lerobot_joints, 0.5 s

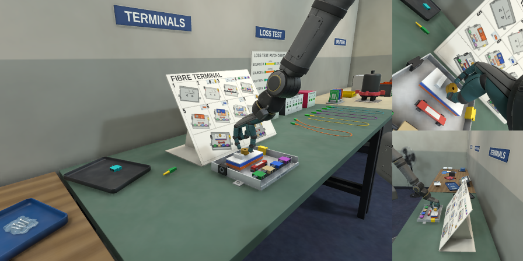R joints 65 45 16 110 -3 -8 -16, 387 -345 55, 0 1 -100, 79 -62 0, 17, tips 12 19 104, 13 59 105, 5 38 52. Torso joints 576. Base. Camera 410 302 292, 18 -95 -27, -98 -17 -5
{"j1.pos": 65.0, "j2.pos": 44.5, "j3.pos": 15.7, "j4.pos": 109.8, "j5.pos": -2.6, "j6.pos": -8.4, "j7.pos": -16.2, "grip.pos": 21, "thumb_x.pos": 11.9, "thumb_y.pos": 18.9, "thumb_z.pos": 104.5, "index_x.pos": 12.8, "index_y.pos": 58.9, "index_z.pos": 105.0, "middle_x.pos": 5.3, "middle_y.pos": 38.1, "middle_z.pos": 52.4, "t1.pos": 576.5, "forward.pos": 0.0, "left.pos": 0.0, "turn_left.pos": 0.0}

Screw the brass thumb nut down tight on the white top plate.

{"j1.pos": 63.8, "j2.pos": 45.4, "j3.pos": 15.1, "j4.pos": 107.5, "j5.pos": -2.1, "j6.pos": -7.1, "j7.pos": -16.1, "grip.pos": 7, "thumb_x.pos": 11.9, "thumb_y.pos": 20.0, "thumb_z.pos": 104.5, "index_x.pos": 12.7, "index_y.pos": 58.9, "index_z.pos": 104.9, "middle_x.pos": 5.2, "middle_y.pos": 38.2, "middle_z.pos": 52.3, "t1.pos": 576.4, "forward.pos": -0.1, "left.pos": 0.0, "turn_left.pos": 0.0}
